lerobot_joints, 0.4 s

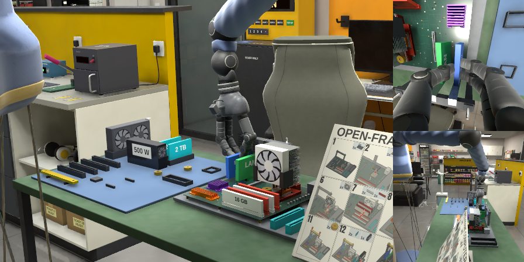R joints 86 56 -113 101 -74 -10 73, 661 -471 97, -8 -16 -98, 45 87 -18, 5, tips 0 -17 176, 15 11 175, -15 11 175. Torso joints 920. Base. Camera -961 -948 577, 91 34 -24, 34 -94 -4
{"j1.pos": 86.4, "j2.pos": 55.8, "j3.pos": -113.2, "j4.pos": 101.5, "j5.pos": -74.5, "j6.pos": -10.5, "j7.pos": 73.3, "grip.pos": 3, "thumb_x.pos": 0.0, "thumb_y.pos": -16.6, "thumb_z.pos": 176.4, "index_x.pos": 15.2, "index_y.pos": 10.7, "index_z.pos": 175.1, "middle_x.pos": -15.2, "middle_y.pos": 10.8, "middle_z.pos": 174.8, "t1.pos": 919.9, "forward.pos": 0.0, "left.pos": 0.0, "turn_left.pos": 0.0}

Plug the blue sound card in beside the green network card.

{"j1.pos": 86.5, "j2.pos": 55.6, "j3.pos": -113.3, "j4.pos": 101.4, "j5.pos": -75.1, "j6.pos": -10.6, "j7.pos": 73.6, "grip.pos": 4, "thumb_x.pos": 0.0, "thumb_y.pos": -17.6, "thumb_z.pos": 176.4, "index_x.pos": 15.2, "index_y.pos": 11.8, "index_z.pos": 175.2, "middle_x.pos": -15.2, "middle_y.pos": 11.9, "middle_z.pos": 175.0, "t1.pos": 920.4, "forward.pos": -0.1, "left.pos": 0.1, "turn_left.pos": 0.0}
